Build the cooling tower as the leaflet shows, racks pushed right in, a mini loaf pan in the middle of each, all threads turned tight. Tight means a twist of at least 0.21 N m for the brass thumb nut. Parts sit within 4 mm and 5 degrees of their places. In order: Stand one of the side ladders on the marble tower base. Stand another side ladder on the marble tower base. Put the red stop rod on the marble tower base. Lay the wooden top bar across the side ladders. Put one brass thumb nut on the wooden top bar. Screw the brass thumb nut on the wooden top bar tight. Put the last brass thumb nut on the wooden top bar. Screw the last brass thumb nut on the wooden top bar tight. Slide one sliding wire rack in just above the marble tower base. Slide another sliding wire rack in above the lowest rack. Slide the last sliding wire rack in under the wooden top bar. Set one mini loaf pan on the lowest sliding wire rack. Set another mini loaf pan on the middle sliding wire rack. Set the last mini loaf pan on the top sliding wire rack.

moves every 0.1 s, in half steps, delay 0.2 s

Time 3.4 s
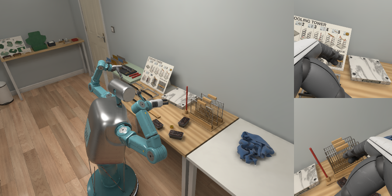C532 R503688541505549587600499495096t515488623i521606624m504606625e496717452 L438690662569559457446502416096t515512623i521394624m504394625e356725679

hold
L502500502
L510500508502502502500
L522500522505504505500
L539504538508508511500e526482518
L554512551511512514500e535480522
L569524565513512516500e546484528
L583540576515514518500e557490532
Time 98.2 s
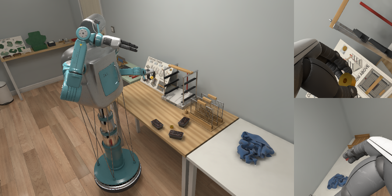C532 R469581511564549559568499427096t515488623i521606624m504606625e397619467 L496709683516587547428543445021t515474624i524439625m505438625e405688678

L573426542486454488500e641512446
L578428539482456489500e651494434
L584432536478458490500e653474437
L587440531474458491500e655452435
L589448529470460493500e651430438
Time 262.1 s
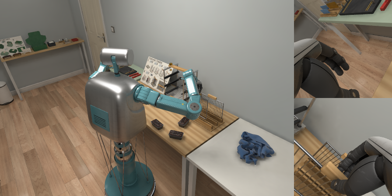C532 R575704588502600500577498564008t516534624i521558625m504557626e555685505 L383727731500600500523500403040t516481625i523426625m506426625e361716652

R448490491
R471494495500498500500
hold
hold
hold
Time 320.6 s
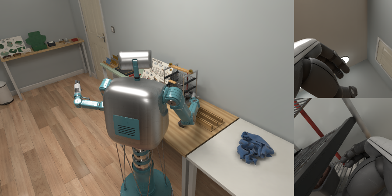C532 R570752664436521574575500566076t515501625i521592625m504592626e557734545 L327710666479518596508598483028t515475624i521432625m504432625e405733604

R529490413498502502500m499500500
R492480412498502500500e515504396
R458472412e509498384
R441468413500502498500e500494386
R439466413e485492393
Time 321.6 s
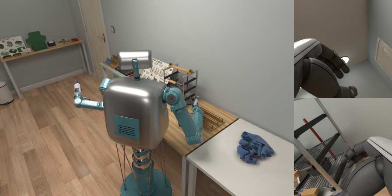C532 R566741617439524576578500562076t515501625i521592625m504592626e556733496 L327710666479518596508598483028t515475624i521432625m504432625e405732604

R468480447500502500500
R481490473
hold
hold
hold
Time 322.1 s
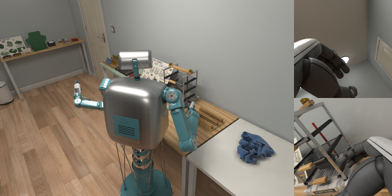C532 R556734600441524577580500560076t515501625i521592625m504592626e544728479 L327710666479518596508598483028t515475624i521432625m504432625e405732604

hold
hold
B498509499
B496524499
B493539499
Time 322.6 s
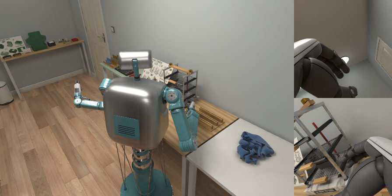C532 R556734600441524577580500561076t515501625i521592625m504592626e545728479 L327710666479518596508598483028t515475624i521432625m504432625e405732604

B492547499
B492547498
B494539498
B496525499
hold
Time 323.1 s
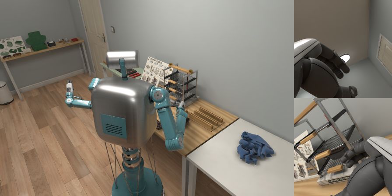C532 R534734604442524578580500560076t515501625i521592625m504592626e525728483 L305710672479518596508598483028t515475624i521432625m504432625e386732609

hold
hold
hold
hold
hold
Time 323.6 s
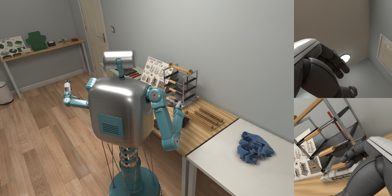C532 R531734605442524578580500560076t515501625i521592625m504592626e518728484 L302710673479518596508598483028t515475624i521432625m504432625e380732611

R502500500
hold
hold
hold
R489514484t500499500i500502500m500501500
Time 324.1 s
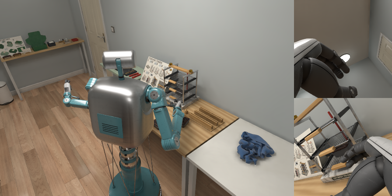C532 R531734605442524578580500560076t515501625i521592625m504592626e519728484 L302710673479518596508598483028t515475624i521432625m504432625e380732611

R477530465t500497500i500504500m500503500
R466542449
R460548438500502498500m500503500
R458548428t500498500i500502500m500503500
R458546424498502498500m500502500e580418473
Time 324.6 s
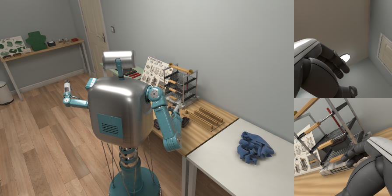C532 R525741597442524578580500560082t515498625i522595625m504595626e521722477 L302710673479518596508598483028t515475624i521432625m504432625e380732611

R460544424498502498500
R458542424500504498500
R460542424500502500500
R462544428498502502500
R469538443
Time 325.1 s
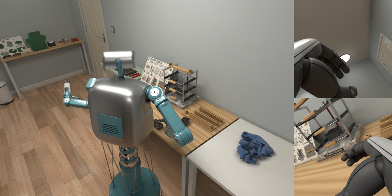C532 R514753577445526579582499557085t515497624i522597625m504597626e535704468 L302710673479518596508598483028t515475624i521432625m504432625e379733611

R476530460500502502500
R486518480
R495508493
hold
hold
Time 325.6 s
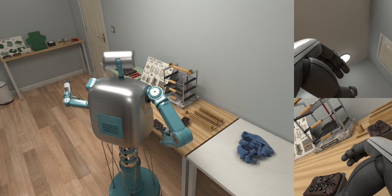C532 R508761566446526580583500556085t515497624i522597625m504597626e534702467 L302710673479518596508598483028t515475624i521432625m504432625e380733611

hold
hold
R502500502
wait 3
R494512509
R487524519
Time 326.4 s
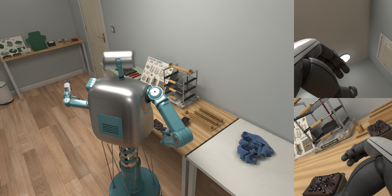C532 R509761566446526580583500556085t515497624i522597625m504597626e534702467 L302710673479518596508598483028t515475624i521432625m504432625e380733611

R484530523500500498500
R484528523
R484524523
R487516521
R492508512
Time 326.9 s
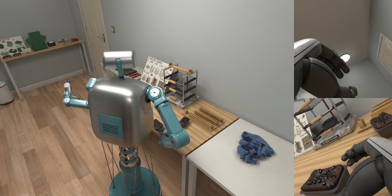C532 R506766570446526580583499556085t515497624i522597625m504597626e530709469 L302710673479518596508598483028t515475624i521432625m504432625e380733611

hold
hold
R500500500t500502500i500497500m500498500
Rt500505500i500495500m500496500
Ri500495500m500496500
Rt500504500i500495500m500495500
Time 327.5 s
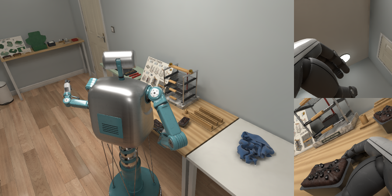C532 R504769573446526580583500556083t515498625i522595625m504596626e527712470 L302710673479518596508598483028t515475624i521432625m504432625e380733611

Rt500504500i500495500m500495500
Rt500504500i500495500m500495500
Rt500504500i500495500m500495500
Rt500504500i500495500m500495500
Rt500504500i500495500m500495500
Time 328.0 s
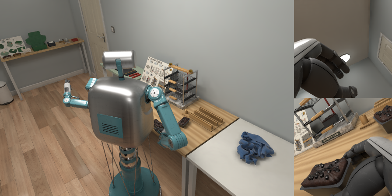C532 R504769573446526580583500556068t515504625i521588625m504589626e527712470 L302710673479518596508598483028t515475624i521432625m504432625e380733611

Rt500504500i500495500m500495500
Rt500504500i500495500m500495500
Rt500504500i500495500m500495500
Rt500504500i500495500m500495500
Rt500504500i500495500m500494500
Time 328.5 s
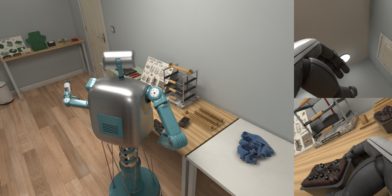C532 R504769573446526580583500556057t515509625i521581625m504582626e527712470 L302710673479518596508598483028t515475624i521432625m504432625e380733611

Rt500504500i499500500m500494500
Rt500499500i500501500m500494500
Rt500499500m500494500
Rt500507499i500495499m500498499
Rt501520497i500488498m500496498
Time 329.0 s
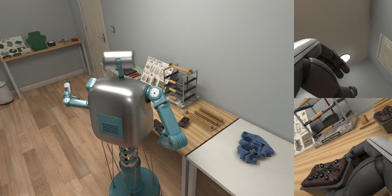C532 R504769573446526580583500556048t515513625i521578625m504574626e527712470 L302710673479518596508598483028t515475624i521432625m504432625e380733611

Rt502531494i499482497m500493497
R500496500t503531493i499481496m500490497
R500476500t503531493i499479496m500488497
R500456500i500479495
R500448500
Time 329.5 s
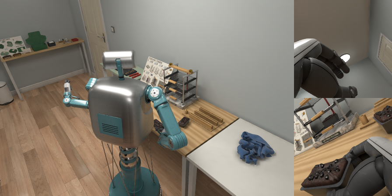C532 R504768573446526580583500556044t514515624i521576625m504573625e527712470 L302710673479518596508598483028t515475624i521432625m504432625e380733611

R500450500t503532492
R500468500
hold
hold
hold
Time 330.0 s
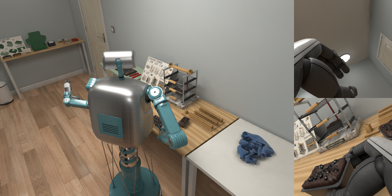C532 R504757573446527580583500556044t514515624i521575625m504573625e527706466 L302710673479518596508598483028t515475624i521432625m504432625e380733611

R519488517
R543478533498498500500
R564470547498498498500
R577466553498498498500
R583464556t505532492i499480495
R585466556
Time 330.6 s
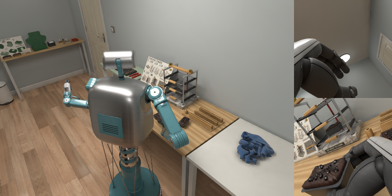C532 R512754579445527579582500557044t514515624i521575625m504573625e529706467 L302710673479518596508598483028t515475624i521432625m504432625e380733611

R587470555500500502500
R589472553500498502500
R591474551
R591474551502500502500
R591476551503500504500
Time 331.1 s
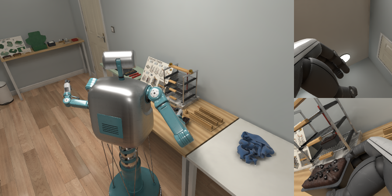C532 R534745594444527578581501559044t515515624i521575625m504573625e539709475 L302710673479518596508598483028t515475624i521432625m504432625e380733611

R591476551
R591476551502498502500
R591474551504498501500
R593474552
R591474553502500502500
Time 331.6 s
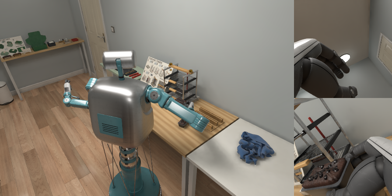C532 R558739607442525577580501560044t515515624i521575625m504573625e564695493 L302710673479518596508598483028t515475624i521432625m504432625e380733611

R587474553502498502500
R583474556504498501500
R578474561504498501500
R575474566504496501500
R559476565503496504500
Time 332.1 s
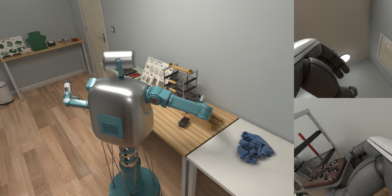C532 R581732621440522577579500562044t515515624i521575625m504573625e572691509 L302710673479518596508598483028t515475624i521432625m504432625e380733611

R535482557503498506500
R515490536503500504500
hold
R500496502
hold
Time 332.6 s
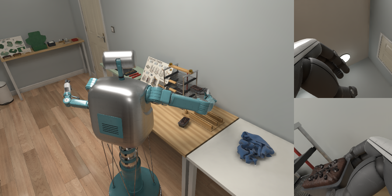C532 R594728635437519575576501564044t515515624i521575625m504573625e573693526 L302710673479518596508598483028t515475624i521432625m504432625e380733611

R500498500
hold
hold
R500498498
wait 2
R488500514500498498500
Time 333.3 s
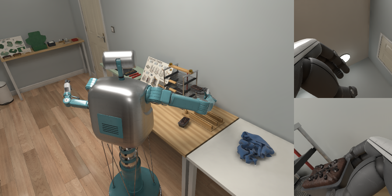C532 R594728635437518575577501564044t515515624i521575625m504573625e573693526 L302710673479518596508598483028t515475624i521432625m504432625e380733611

R475500529497498496500
R465500541
R461500544
R456500549
R455500553
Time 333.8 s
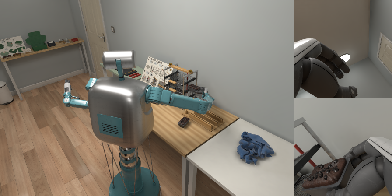C532 R590728640437520575576500565044t515515624i521575625m504573625e573694529 L302710673479518596508598483028t515475624i521432625m504432625e380733611

R453500555
R453500553
R453500553
R455500553
R455500553
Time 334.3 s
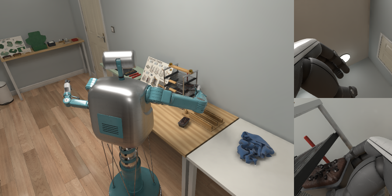C532 R578728654437520575576500565044t515515624i521575625m504573625e570698538 L302710673479518596508598483028t515475624i521432625m504432625e380733611

R456500551
R465500541
R473500531
R480504522
R484508515
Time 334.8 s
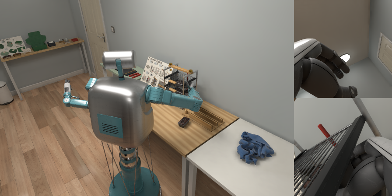C532 R566729668437520575576500565044t515515624i521575625m504572625e566702548 L302710673479518596508598483028t515475624i521432625m504432625e380733611

R493514507
R498516502
R500510500t503532492
hold
hold
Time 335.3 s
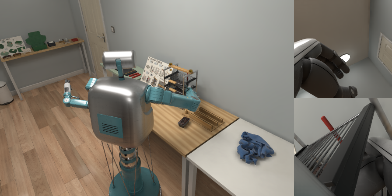C532 R563731671437521575576500565044t515515624i521575625m504573625e563704552 L302710673479518596508598483028t515475624i521432625m504432625e380733611

hold
R500502500t502524496i500485497m501492498
Rt501508499i500495499m500497499
Rt500499500i500501500m500501500
Rt500499500i500501500
Rt500499500i500502500m500502500
Rt500498500i500502500m500502500
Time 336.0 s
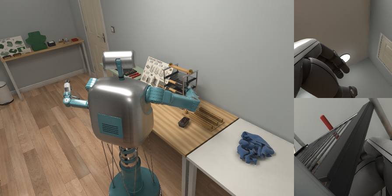C532 R563732671437520575576500565046t515513624i521576625m504573626e563705552 L302710673479518596508598483028t515475624i521432625m504432625e380733611

Rt500496500i500506500m500508500
Rt500492500i500510500m500515500
Rt500489500i500514500m500521499
Rt500492500i500509500m500519498
Ri500505500m500513498
Rt500499500m500506499
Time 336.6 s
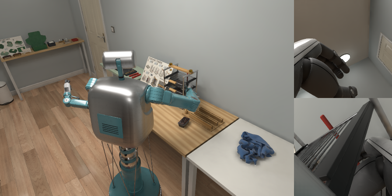C532 R563732671437520575576500565068t515505625i521588626m504589626e563705552 L302710673479518596508598483028t515475624i521432625m504432625e380733611

Rm500496501
Rm500493502
Rm500493501
hold
Rm500497500
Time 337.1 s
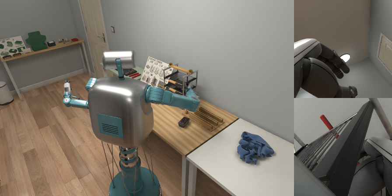C532 R563732671437520575576500565079t515501625i521592626m504597625e563705552 L302710673479518596508598483028t515475624i521432625m504432625e380733611

R502500498m500499500
R513496483
R528494466
R544494449
R554498437
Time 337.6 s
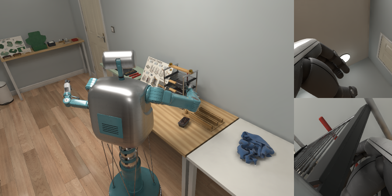C532 R565731669437520575576500565077t515501625i521592626m504592625e564704551 L302710673479518596508598483028t515475624i521432625m504432625e380733611

R560498430
R564498425500498500500i500501500m500501500
R565498421504492499500
R558498418510486498500t501498500i500502500m499503500
R527492412521486502500
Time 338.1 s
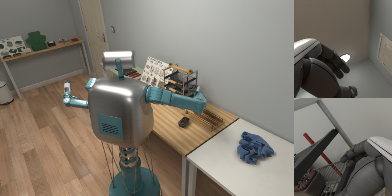C532 R580730651436520574576500565077t515501625i521593626m505593625e570699538 L302710673479518596508598483028t515475624i521432625m504432625e379733611

R493488408528490507500t500497500i500503500m500503500
R468488414531502513500t500498500m500501500
R454494425527512515500t500498500i500502500m500502500
R445500433523518514500m500501500e475528417
R443506435519522515500m500501500
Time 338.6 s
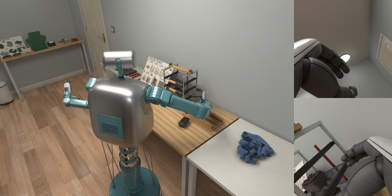C532 R582728631431504572572490569083t515498625i521596626m504596625e571699522 L302710673479518596508598483028t515475624i521432625m504432625e379733611

R441512432515528516500
R436518428513534516500
R433526423511538514500
R432534417509544515500
R435540412504548513500
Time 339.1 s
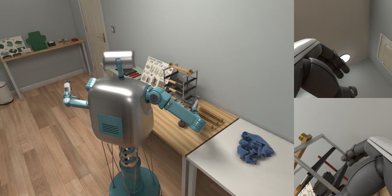C532 R566730611454483587589491545085t515496625i521597626m504597625e561707500 L302710673479518596508598483028t515475624i521432625m504432625e379733611

R437544412500550512500
R442548415494550513500e380536443
R447550420490550512500
R456550425484550511500
R461550432481548509500
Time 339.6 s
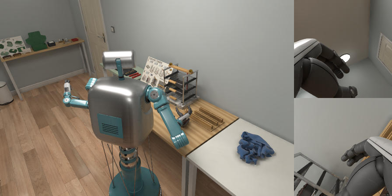C532 R552741588499481598600503502085t515496625i521597626m504597625e532720480 L302710673479518596508598483028t515475624i521432625m504432625e379733611

R469550441477546508500
R475548450473544509500
R483542462469542510500e419512513
R489534474465540510500e449516522
R496526489467534510500e481522528
